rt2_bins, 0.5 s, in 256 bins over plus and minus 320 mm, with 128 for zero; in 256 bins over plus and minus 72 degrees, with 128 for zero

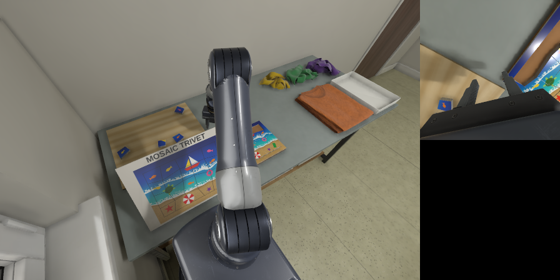R 549 -207 870, 0 0 -100, -66 -75 0, 55. Base. Head -29 53. Camera 7 117 1590, 53 -29 -80, -48 -88 0

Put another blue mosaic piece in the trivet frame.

0 148 183 126 128 128 83 127 128 128 128 128 128
